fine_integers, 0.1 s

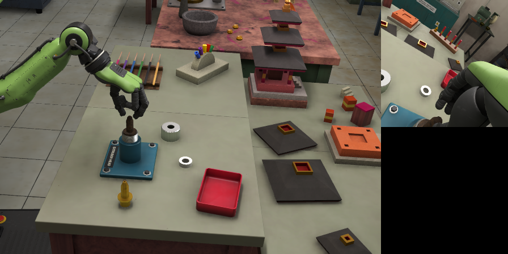R 469 -214 155, 7 -1 -100, 97 -23 7, 20, tips 15 29 125, 24 63 126, 7 64 126, -10 40 66. Base. Camera 518 -1207 749, 9 84 -54, 100 -7 6
46934,-21427,15524,24234,19179,808,2009,1511,2863,12454,2403,6306,12594,651,6438,12557,-996,4046,6609,0,0,0

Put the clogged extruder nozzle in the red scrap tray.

46887,-21346,13009,24656,19509,84,1019,1511,3363,12454,2403,5606,12594,651,5838,12557,-995,4054,6610,15,0,2
